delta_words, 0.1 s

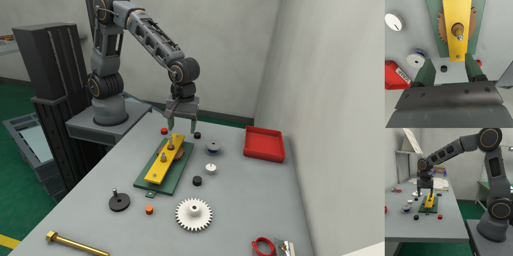R -15 374 608, 0 100 0, -98 0 18, 64. Base. Camera 482, 3 53 85, 100 -5 0

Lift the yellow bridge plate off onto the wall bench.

R left 24 up 6 near 39 cw 2 B500500500
